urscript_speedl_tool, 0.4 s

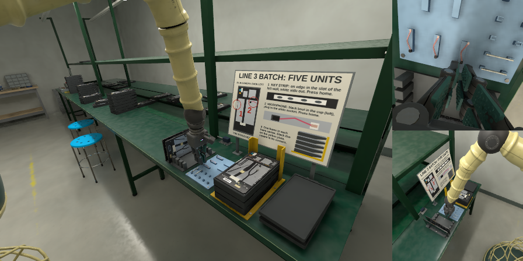R -25 467 725, 2 99 12, -79 8 -60, 8. Camera 503, -4 41 91, 100 9 0

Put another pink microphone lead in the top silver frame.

speedl(in_tool([0.006, 0.004, 0.020, 0.00, 0.00, -0.03]), a=5)
rq_move(235)
